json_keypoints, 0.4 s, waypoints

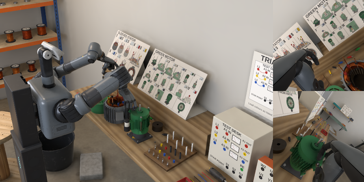R 511 -56 183, -2 0 -100, 2 -100 0, 9, tips 17 27 107, 25 63 109, 6 44 68, -13 41 60. L 546 260 289, -1 0 -100, -99 -11 1, 28, tips 17 -16 108, 27 -78 109, 6 -44 75, -13 -40 66. Base. Camera -402 -1595 1292, 46 74 -48, 85 -53 0
{"right": {"points": [513.0, -55.0, 302.7, 510.9, -40.9, 182.7, 511.5, -70.2, 182.8], "thumb": [16.7, 27.4, 107.5], "index": [25.4, 62.6, 109.1], "middle": [5.6, 43.9, 67.8], "ring": [-13.3, 40.8, 60.1]}, "left": {"points": [546.7, 259.9, 409.3, 522.0, 257.3, 289.4, 570.1, 262.4, 289.2], "thumb": [16.9, -15.7, 107.7], "index": [26.8, -77.5, 109.4], "middle": [5.6, -43.7, 74.6], "ring": [-13.1, -40.5, 66.3]}, "base": [0.0, 0.0, 0.000]}

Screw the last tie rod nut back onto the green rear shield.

{"right": {"points": [513.2, -54.8, 311.7, 510.9, -41.1, 191.7, 511.9, -69.5, 191.8], "thumb": [17.0, 28.8, 107.5], "index": [25.8, 63.4, 109.1], "middle": [5.6, 43.5, 73.8], "ring": [-13.3, 40.3, 65.5]}, "left": {"points": [546.8, 259.7, 409.2, 522.0, 257.1, 289.4, 570.3, 262.3, 289.1], "thumb": [17.0, -15.7, 107.7], "index": [26.9, -77.9, 109.3], "middle": [5.6, -43.9, 74.4], "ring": [-13.3, -40.6, 66.0]}, "base": [-0.1, 0.0, 0.000]}
